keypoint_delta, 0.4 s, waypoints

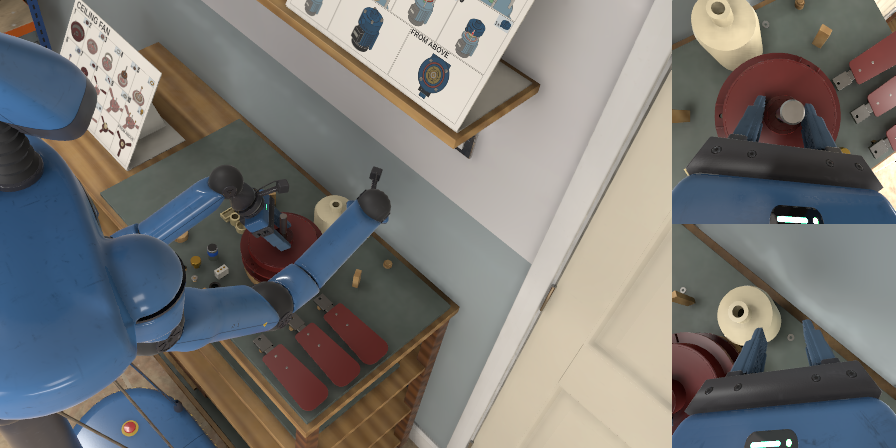R 150 1363 1129, -1 83 56, 100 0 2, 52. L -40 1362 1062, 56 83 2, 4 0 -100, 52. Base. Camera 2284, 5 78 63, 100 -6 0

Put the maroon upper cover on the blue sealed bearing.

R499500500501499499501499499 L500508500499499510500499490 B500500500
